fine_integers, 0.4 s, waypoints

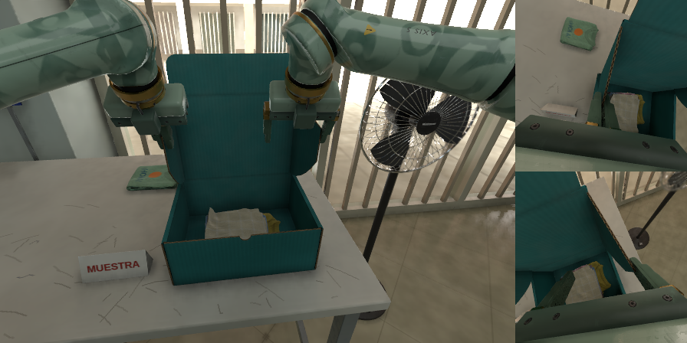R 670 -153 264, 52 -8 -85, -15 -99 0, 100. L 675 101 264, 52 -1 -86, -3 -100 0, 2. Base. Head -8 30. Camera 226 -13 445, 86 -12 -50, -14 -99 0
66997,-15261,26361,29784,-2266,8371,9986,67540,10122,26367,30218,-492,8388,243,0,0,0,-1403,5225

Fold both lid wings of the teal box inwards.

67550,-15061,26329,29778,-2269,8403,9979,68172,10227,26329,30219,-490,8430,0,-610,-101,0,-1402,5229
